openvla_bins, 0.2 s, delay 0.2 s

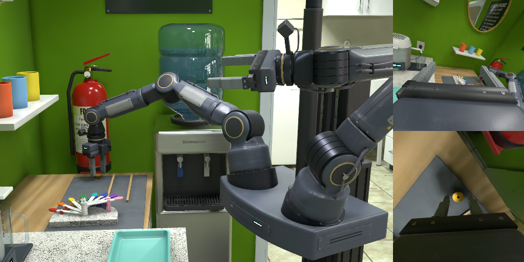R -385 157 1739, 0 97 23, 54 -20 82, 44. L 53 -127 950, -94 -1 34, 29 -50 82, 110. Base. Camera 600, 0 -97 -24

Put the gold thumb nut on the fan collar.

128 129 129 128 128 128 101 128 128 128 128 128 128 255 128 128 128
